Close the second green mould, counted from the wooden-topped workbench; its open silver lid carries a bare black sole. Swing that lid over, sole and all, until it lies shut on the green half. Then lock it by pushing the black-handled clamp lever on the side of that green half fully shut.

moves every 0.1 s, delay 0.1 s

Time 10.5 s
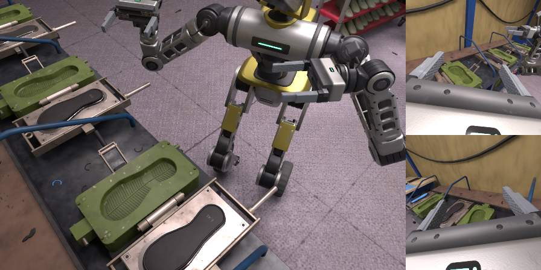C551 R446611425480507402402498520110e450678490 L542613377400507500501512599110e632672373

hold
L493509496503499501500
L482522489507497504500
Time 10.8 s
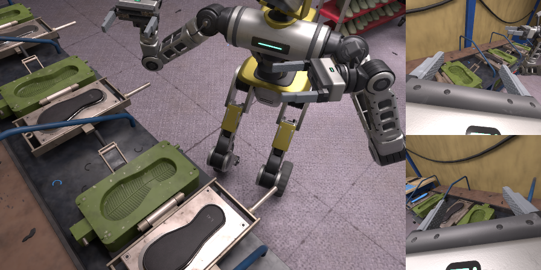C551 R446611425480507402402498520110e450678490 L542613377400507500501511599110e632672373

L476532484510495506500
L474538483512494507500
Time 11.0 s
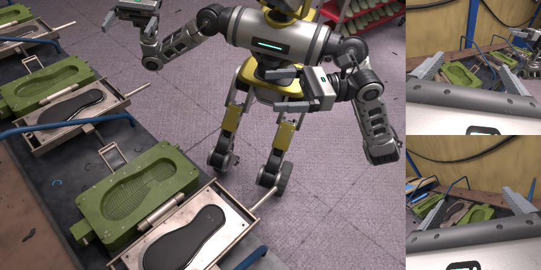C551 R446611425480507402402498520110e450678490 L537619374400503498498505600110e631677376

L475541485513494507500
L478543487514494508500
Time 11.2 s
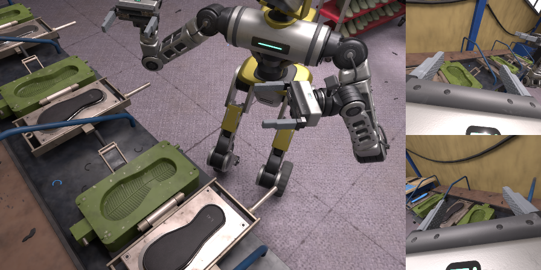C551 R446611425480507402402498520110e450678490 L531628370400498493493495600110e628685383

L481543489514493508500
L484543491514493508500
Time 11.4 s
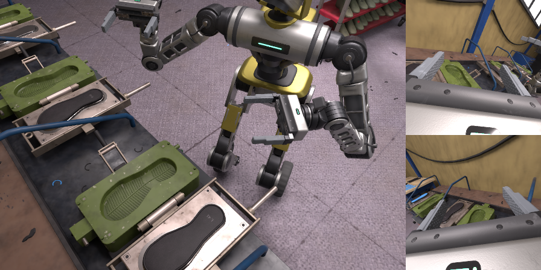C551 R446611425480507402402498520110e450678490 L526638367401493488489483598110e626692392

L488543493515493508500
L491542495515493508500
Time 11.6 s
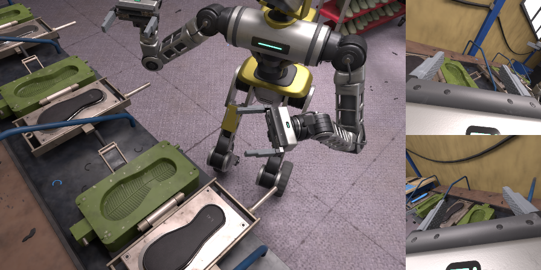C551 R446611425480507402402498520110e450678490 L523647366402488482486472595110e624698402

L494541498515494508500
L497540499515494508500
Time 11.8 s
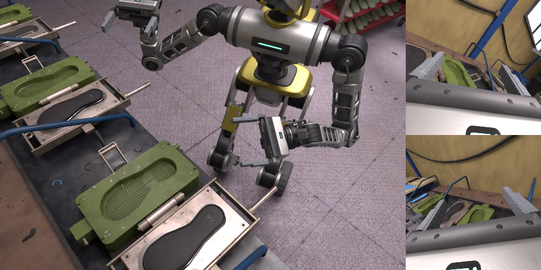C551 R446611425480507402402498520110e450678490 L521656365404485476483460590110e623702412

L500538501515493508500
L502536502514493508500
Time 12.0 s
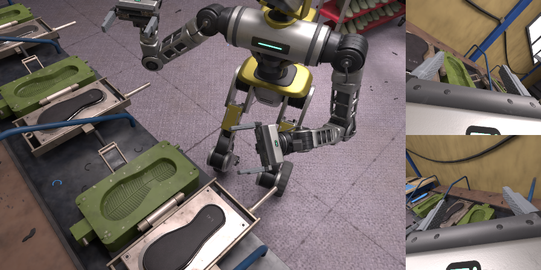C551 R446611425480507402402498520110e450678490 L521667365407482467481446582110e624703424

L504535503514494509500
L506535503515494508500e537486480
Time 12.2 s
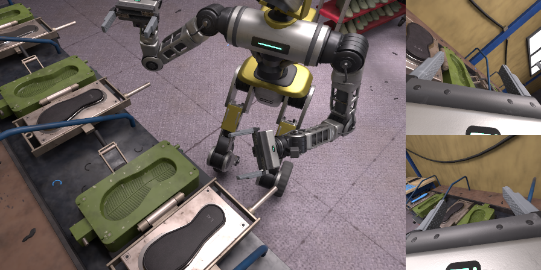C551 R446611425480507402402498520110e450678490 L521674366410479461482437575110e629702427

L510535503515493507500e537482468
L513533503515493508500e525486479
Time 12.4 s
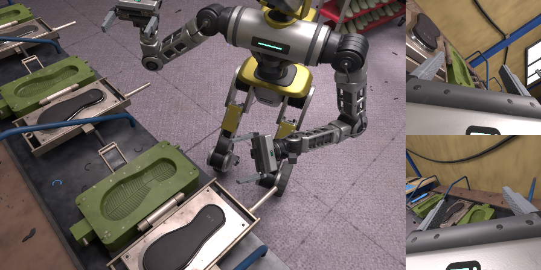C551 R446611425480507402402498520110e450678490 L523680366413480456482429568110e633701423

L513530504514493509500e512494496
L513528504514493509500e506498506
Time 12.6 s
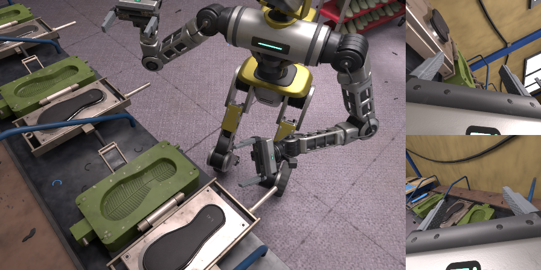C551 R446611425480507402402498520110e450678490 L526688367416480449483421559110e640697418

L514526504515493508500e504499511
L515525504515493508500e504500513
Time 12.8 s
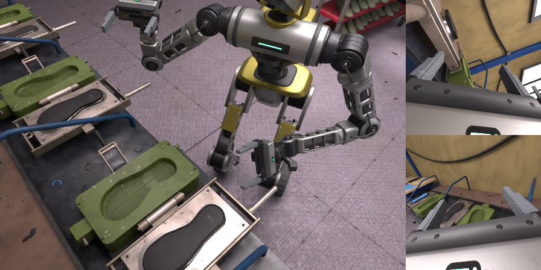C551 R446611425480507402402498520110e450678490 L529694368421480443486414549110e641697419

L515523503515493508500
L515521501514493508500
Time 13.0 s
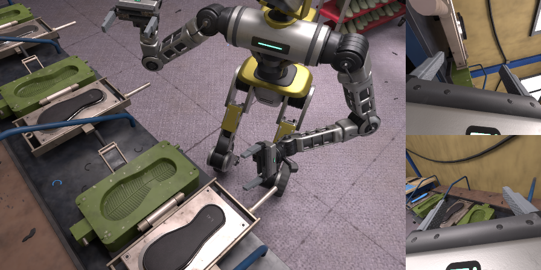C551 R446611425480507402402498520110e450678490 L532699369425483436489408538110e642696422

L515519500514493508500
L515518499515494508500
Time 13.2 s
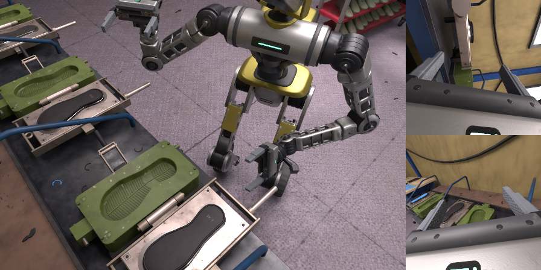C551 R446611425480507402402498520110e450678490 L535704369429485431493404527110e642697424

L515515497515494508500
L515513496515493508500
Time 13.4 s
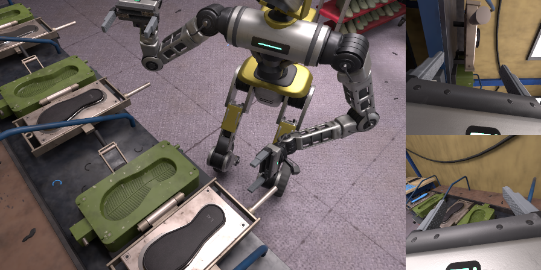C551 R446611425480507402402498520110e450678490 L539707369433490426498401516110e643696427

L514511493514493508500
L512509491514493509500
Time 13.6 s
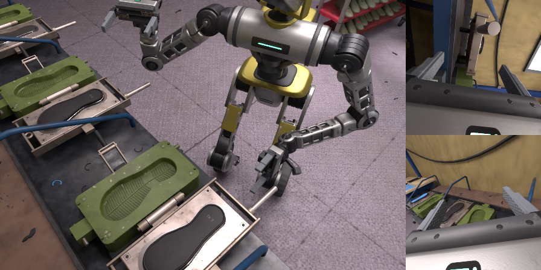C551 R446611425480507402402498520110e450678490 L542710368438494422504400504110e643696430

L511506488515493509500
L510503485515494508500
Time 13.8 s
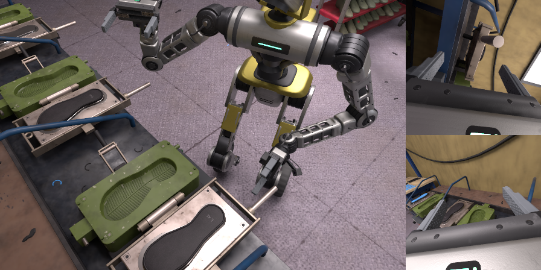C551 R446611425480507402402498520110e450678490 L545712364443500418512401491110e643696433

L508500480514494507500
L506496475512494506500
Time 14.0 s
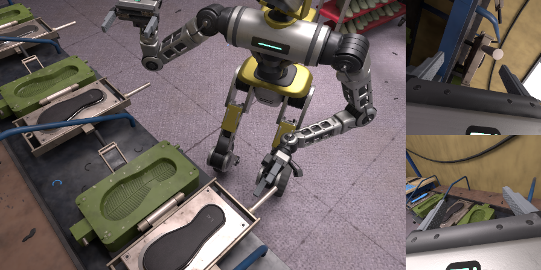C551 R446611425480507402402498520110e450678490 L547712360447507416518404481110e642697433

L503492471508496504500
L500489468
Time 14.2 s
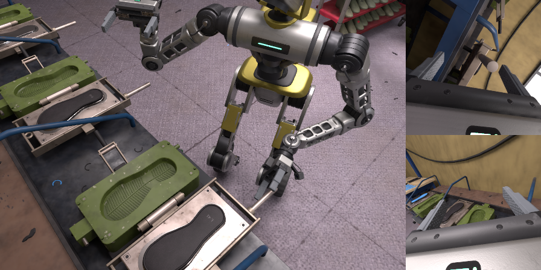C551 R446611425480507402402498520110e450678490 L548711356449510415522405476110e641697433

L499491476
L499496490500500500500
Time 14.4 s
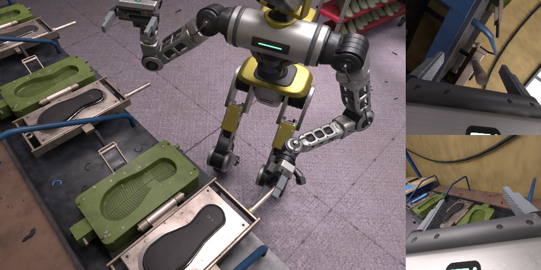C551 R446611425480507402402498520110e450678490 L547709349450511414523406475110e640698429

hold
hold
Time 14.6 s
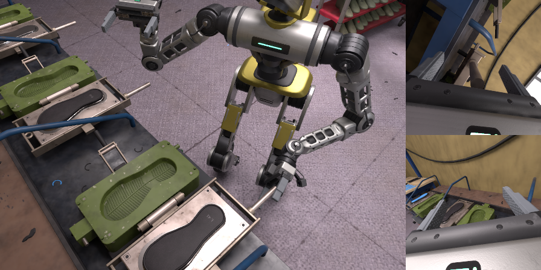C551 R446611425480507402402498520110e450678490 L547708348449511414523406475110e640698427

R500500500500500500460 L500500500500500500460
R500500500500500500460 L499497501500500500460
R500500500500500500460 L498494502500500500460
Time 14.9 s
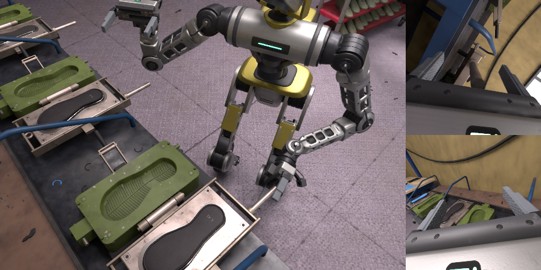C551 R446611425480507402402498520098e450678490 L547708348449511414523406474110e640698427

R500500500500500500460 L498495502500500500460
R500500500500500500460 L499498501500500500460
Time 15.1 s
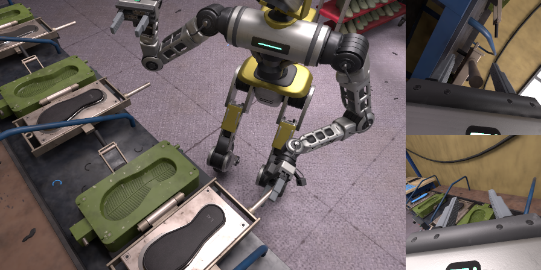C551 R446611425480507402402498520058e450678490 L547707348449511414523406474070e640698426

R500500500500500500469 L500499500500500500460
L500499500499500500500
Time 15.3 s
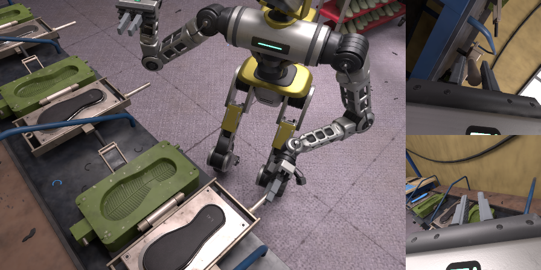C551 R446611425480507402402498520003e450678490 L547707348449511414523406474018e639698426

L500493499496500497500
L500487497492500493500
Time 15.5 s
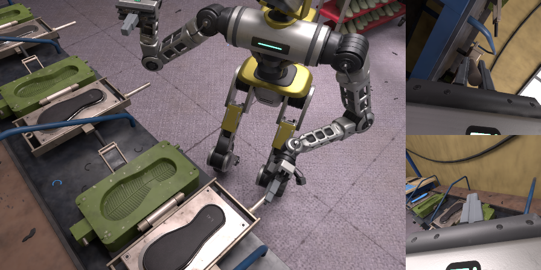C551 R446611425480507402402498520000e450678490 L547707348450511414523406475018e639698427

L500482496488501489500
L500478495486501487500
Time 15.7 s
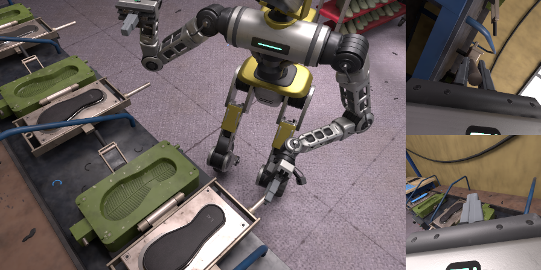C551 R446611424480507402402498520000e450678490 L547706348451508413517403481018e639699427

L500473494484501485500
L501467494483501484500
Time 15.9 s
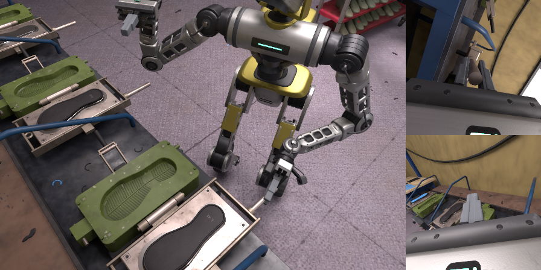C551 R446611424480507402402498520000e450678490 L547706348451505413511401488018e639699427

L501464494483501484500
L500463495483501484500e508493479
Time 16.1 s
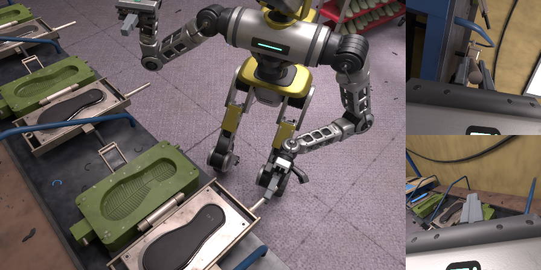C551 R446611424480507402402498520000e450677490 L547703348451500413499400501018e640698425

L499461496483501484500
L498458497483501484500
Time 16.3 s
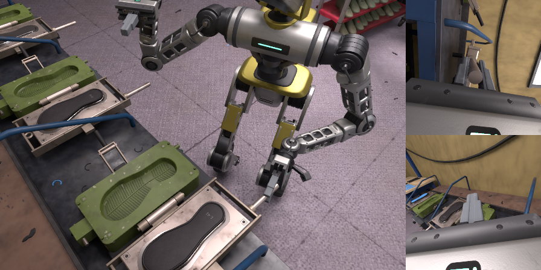C551 R446611424480507402402498520000e450678490 L546700349451496413491401509018e640698423

L497456500483501484500
L495447501483501484500
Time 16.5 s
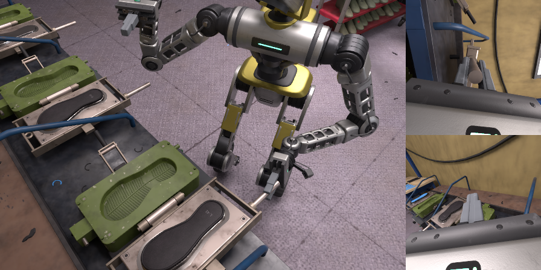C551 R446611424480507402402498520000e450678490 L546695349450490414479405523018e642697420

L493446503484500484500
L491448505483500485500
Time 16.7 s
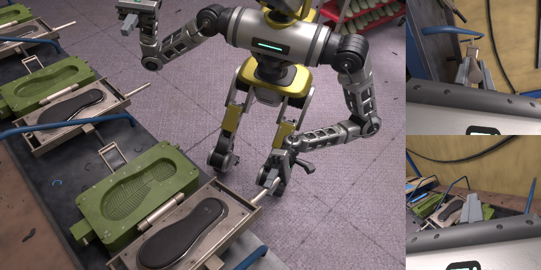C551 R446611424480507402402498520000e450678490 L545688350447486416470411533018e643696418

L490452507483499485500
L488452510483499486500
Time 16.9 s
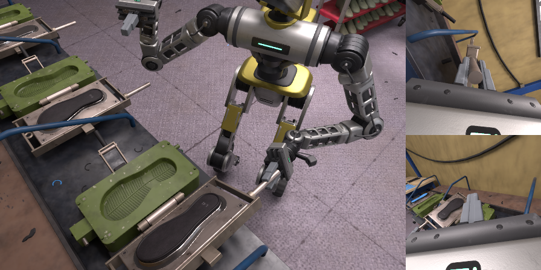C551 R446611424480507402402498520000e450678490 L544683351446484417463416541018e643695417

L484452514483499486500
L481452519483499486500
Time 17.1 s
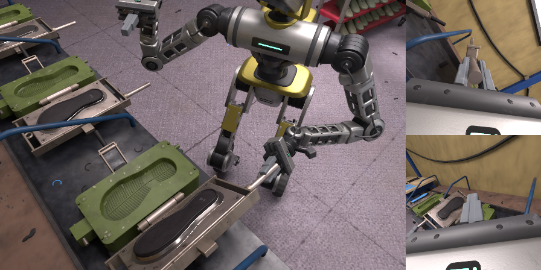C551 R447611424480507402402498520000e450678490 L541676354444480420453428551018e642695414

L476453524483499487500
L471455529483498487500
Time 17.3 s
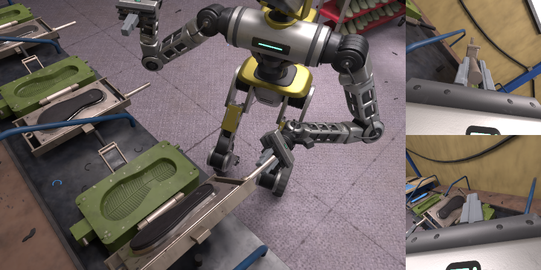C551 R447611424480507402402497520000e450678490 L539671357442478422448437557018e641695413

L468460532482498489500
L466467534481497491500
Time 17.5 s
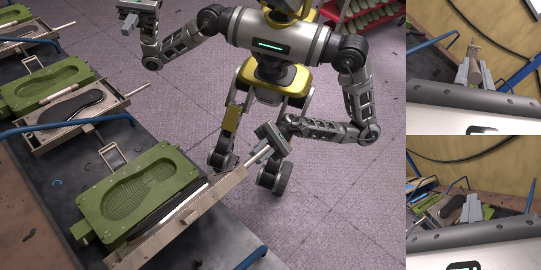C551 R447611424480507402402497520000e450678490 L532663364438475425440453565018e633698410

L465474535480497493500
L463480536480497494500
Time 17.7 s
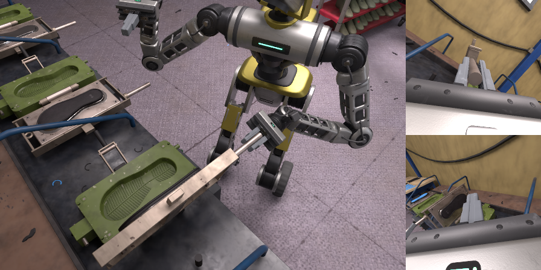C551 R447611424480507402402497520000e450678490 L526658371438469428436466569018e626700411

L463488536480498494500
L463494536479499495500
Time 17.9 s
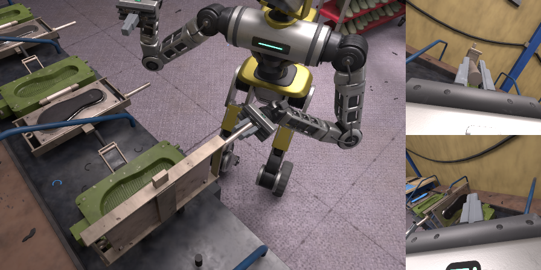C551 R447611425480507402402497520000e450678490 L520655378437463432434480572018e620702412

L464500534480499495500
R498502499 L465505533481500495500
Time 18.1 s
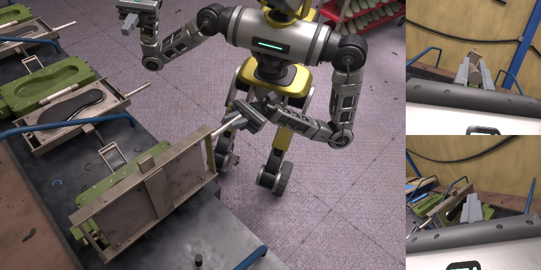C551 R447611425480507402402498520000e450678490 L513655386435456437433494574018e614703413

R490509493503501501500 L467511530481501495500
R482518485507502502500 L469514527482501496500
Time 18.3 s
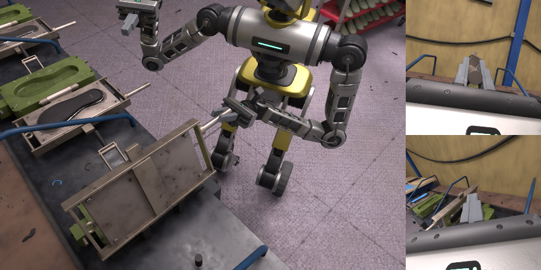C551 R446612424479507402402497521000e451679490 L506657394433451444433509573018e610704412

R477525481510503503500 L472519524482502495500
R475530481512504504500 L475521521482502494500
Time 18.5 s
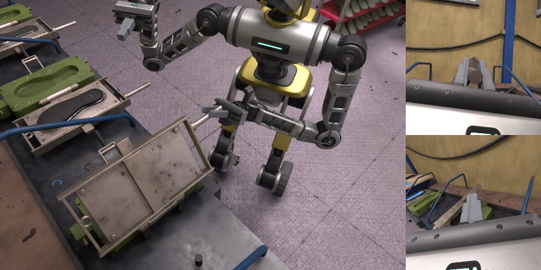C551 R442615422478512403402495522000e451679491 L501661400431447450434518572018e608704412

R476534482513505505500 L478522517483503494500
R478537484514505505500 L482520513483504495500
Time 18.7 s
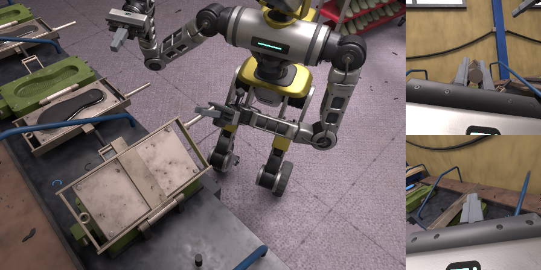C551 R437622418475519405403490524000e452679492 L495667406427445459436532570018e605703411

R481537487514504505500 L487515508482504495500
R484537489514504505500 L490509505482505494500
